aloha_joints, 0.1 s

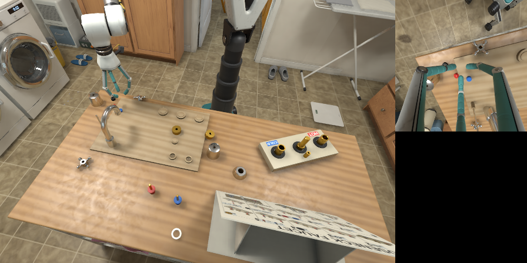R joints 78 129 -105 127 81 -65 -17, 130 -630 66, 1 0 -100, 96 27 1, 30, tips 0 -21 199, 18 11 199, -19 10 199. Torso joints 426. Base. Camera 864 -537 698, -54 23 -81, 32 95 5
[1.366, 2.247, -1.841, 2.215, 1.406, -1.135, -0.293, 0.17, 0.000, -0.021, 0.199, 0.018, 0.011, 0.199, -0.019, 0.010, 0.199, 0.426, 0.000, 0.000, 0.000]

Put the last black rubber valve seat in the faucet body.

[1.369, 2.276, -1.871, 2.106, 1.440, -1.098, -0.436, 0.17, 0.000, -0.021, 0.199, 0.019, 0.010, 0.199, -0.019, 0.010, 0.199, 0.427, 0.000, 0.000, 0.000]
